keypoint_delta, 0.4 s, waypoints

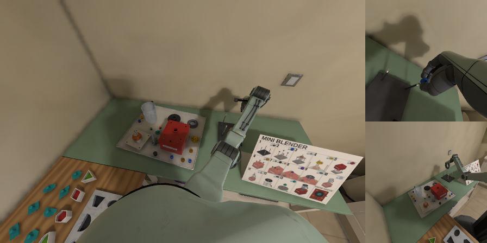R 422 594 598, 10 99 -4, 36 0 93, 13, tips 20 39 148, 31 71 149, 8 72 150, -14 52 67. Base. Head -29 49. Camera 773, 0 76 65, 100 0 0

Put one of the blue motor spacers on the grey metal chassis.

R497524497505500514496499490t500508498i499498499m500494497r500500500 B500500500
